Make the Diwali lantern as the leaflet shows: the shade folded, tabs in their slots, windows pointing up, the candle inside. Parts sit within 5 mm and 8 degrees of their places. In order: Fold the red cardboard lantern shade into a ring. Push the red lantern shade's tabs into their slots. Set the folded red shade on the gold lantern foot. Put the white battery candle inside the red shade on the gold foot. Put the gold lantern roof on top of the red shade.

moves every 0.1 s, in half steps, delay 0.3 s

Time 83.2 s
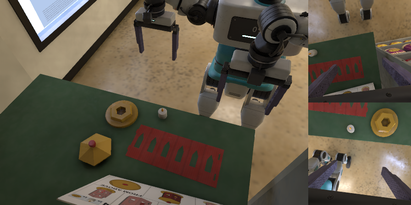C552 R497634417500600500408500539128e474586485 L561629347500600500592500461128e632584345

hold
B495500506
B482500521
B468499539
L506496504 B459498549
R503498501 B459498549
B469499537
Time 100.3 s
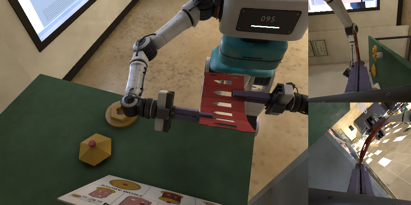C552 R540640343597500477516427567001e484639433 L566652377403500523503599514001e701659390

R504516514429500517500 L498504479571498483500e492502497
R503514516429500517500 L496502480571500483500e489502496
R502512519429500517500 L496500480571498483500e491500495
R503510518433498516500 L496496480567498484500e491500495
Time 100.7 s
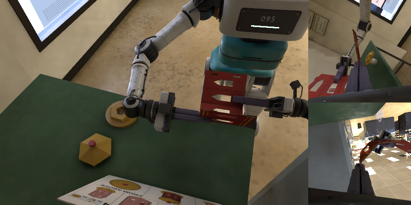C552 R540644345597500477522474594001e485643435 L565653373403500523514577562001e700656387

R502508514446498512500 L497496482554498488500e494500496
R503504512463498509500 L499496487538498492500e497498497
R501502508480500504500 L499496494520498496500e499498498
hold
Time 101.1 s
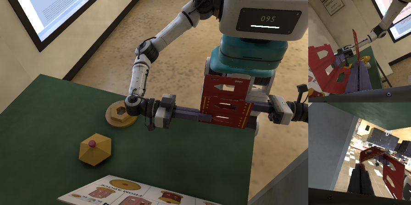C552 R541646349597500477522526594001e485647439 L564653368403500523522535591001e697656386

hold
hold
R501502508480500504500 L499498492520498496500
R502502514463500509500 L498494486536498493500e494500496
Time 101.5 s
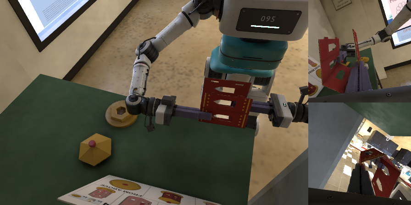C552 R541646350597499477521538590001e485649440 L564652367403500523522522595001e697655385

R500502511473500507500 L500496489526500495500e494506501
R499500503494500501500 L501500497508500499500e499506503
R498498494517498495500 L502502506485498504500
R497496488537498491500 L503504512463498509500
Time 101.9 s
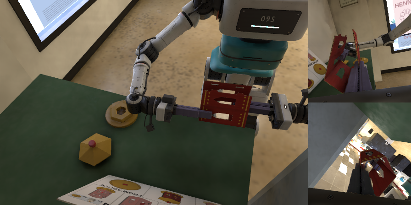C552 R542647352597500477519553582001e485650442 L563652366403500523523506597001e696655385

R497494482557500486500 L505508517443500514500
R495492478572500485500e498474479 L508508523429500517500
R494488476577500482500 L507506525423500518500
R493484479577500482500 L506502524421500519500
